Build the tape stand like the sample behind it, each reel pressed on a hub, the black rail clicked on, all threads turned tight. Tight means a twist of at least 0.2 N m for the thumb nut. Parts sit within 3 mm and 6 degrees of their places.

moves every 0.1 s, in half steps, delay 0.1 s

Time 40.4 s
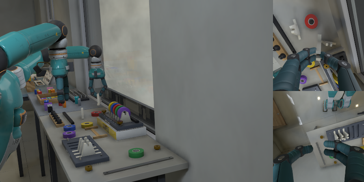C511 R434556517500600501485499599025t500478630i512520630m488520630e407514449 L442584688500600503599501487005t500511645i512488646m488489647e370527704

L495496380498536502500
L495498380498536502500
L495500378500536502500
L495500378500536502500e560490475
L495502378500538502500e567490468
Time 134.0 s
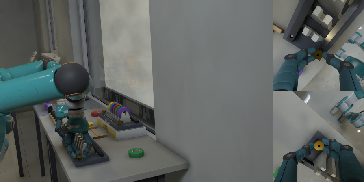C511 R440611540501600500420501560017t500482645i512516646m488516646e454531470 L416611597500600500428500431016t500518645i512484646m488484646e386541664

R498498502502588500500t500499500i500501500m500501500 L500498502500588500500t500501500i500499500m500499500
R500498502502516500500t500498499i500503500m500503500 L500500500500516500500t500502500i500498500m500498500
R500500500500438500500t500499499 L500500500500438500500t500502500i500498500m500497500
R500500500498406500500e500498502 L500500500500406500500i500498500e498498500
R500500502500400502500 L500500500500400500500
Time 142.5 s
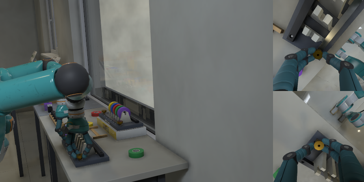C511 R440611540500600500426500567017t500482645i512517646m488515646e454531470 L416611597500600500421500438016t500518645i512484646m488484646e385540664

R498500502500588498500t500499500i500501500m500501500e499494504 L500500502500588502500t500501500i500499500m500499500
R498500502500516500500t500498500i500503500m500503500 L500500500500516500500t500502500i500498500m500498500e500496500
R500500500500440502500m500503500 L502500500500440500500t500503500i500497500m500496500
R502500500500406502500 L502500500500406500500m500497500
R502500502500400500500 L500502500500400500500i500498500e500496500
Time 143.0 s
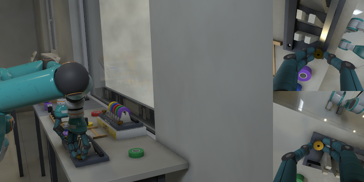C511 R440611540500600500417500555023t500479645i512519646m488518645e454531470 L416611597500600500431500427023t500522646i512481646m488480646e385541664

R500500502500400500500 L500500500500398500500
R500500500500398500500i500501500m500501500 L500500498500398500500
R500500500500398500500e500502502 L500500498500400500500i500499500
R500500500500400502500t500503500i500497500m500498501 L502500500500400498500t500496500i500503500m500503500
R500500500500400502500t500503499i500498499m500499500 L502500500500398498500t500497499i500501500m500501500e500492498
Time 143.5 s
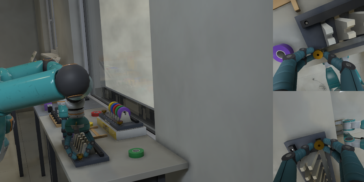C511 R440611541500600500407500463022t500480645i512520646m488519646e454532470 L417611597500600500520500402023t500521645i512480646m488480646e385541664

R500502500500414500500t500508497i500494498m500495499 L500500500500414500500t500492498i500505499m500505499
R500500502500484498500t500513495i500490497m500492497 L500500500500486500500t500488495i500509497m500509497
R500500500500558500500t500513495i500490497m500490497e498494502 L498502500500560500500t500485494i500511496m500511496
R500500500500594500500t500510497m500492498 L498500502500594500500m500509497e500500498
R500500498500602500500t500508497i500493498m500494498 L498498502502600502500t500491497i500506498m500506498
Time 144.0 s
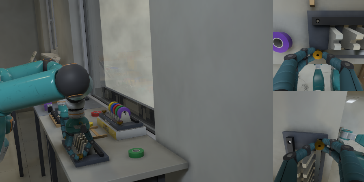C511 R440611540500600500405500468016t500483644i512517645m488516645e454531470 L416611597500600500515500401016t500517644i512484645m488484645e386540664

R500500500500602500500t500508497 L500500502502602500500t500489496i500507498m500506498
R498500500500602500500 L500500502500602500500t500487495i500508498m500508498
R498500500500600498500 L500500502500600502500t500491497i500505499m500505499e500498500
R498500500500600498500t500507498i500495499m500496499 L500500502500602502500t500492498
R498500502500602500500t500503499i500499500m500499500 L500500502500602500500t500497499i500502499m500502499
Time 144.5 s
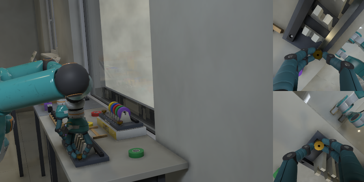C511 R440611540501600500420500559017t500482645i512517645m488515645e454532470 L416611597500600500427500431016t500518645i512484646m488484646e386540664

R498500502500588500500t500499500i500501500m500501500e499494504 L500500502500586500500t500501500i500499500m500499500
R500500502500516500500t500499500i500503500m500503500 L500500502500514500500t500502500i500498500m500498500
R500500502500440500500 L502500500500440500500e500492500
R500500502500406500500 L502500500500406500500
R500500502500398502500t500501499 L500500498500400500500t500500499
